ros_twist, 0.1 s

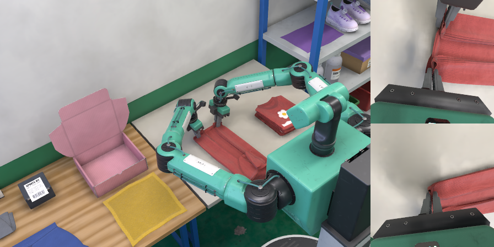R 708 -51 809, -3 19 -98, -100 1 3, 5. L 711 71 808, -4 -19 -98, -100 1 4, 4. Base. Camera -503 830 2243, 63 -36 -69, -57 -82 -9

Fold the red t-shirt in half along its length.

right_twist: {linear: {x: 0.021, y: -0.005, z: 0.013}, angular: {x: 0.00, y: 0.00, z: 0.00}}
right_gripper: {position: 0.000}
left_twist: {linear: {x: 0.032, y: -0.012, z: 0.013}, angular: {x: 0.01, y: -0.07, z: -0.13}}
left_gripper: {position: 0.007}
cmd_vel: {linear: {x: 0.000, y: 0.000}, angular: {z: 0.00}}
